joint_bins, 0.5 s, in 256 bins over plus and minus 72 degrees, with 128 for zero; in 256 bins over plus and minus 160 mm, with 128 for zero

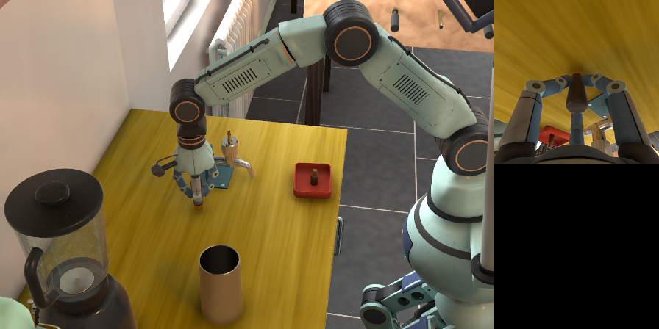R joints -15 32 79 -3 61 86, 537 145 951, -1 0 -100, 34 -94 0, 18, tips 0 -16 146, 14 9 146, -15 9 146. Torso joints 243. Base. Camera 170 1170 1906, 18 -76 -63, -97 -22 -1

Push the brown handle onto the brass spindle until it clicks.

130 117 120 129 147 134 40 128 133 124 123 125 121 133 124 121 128 128 128 128
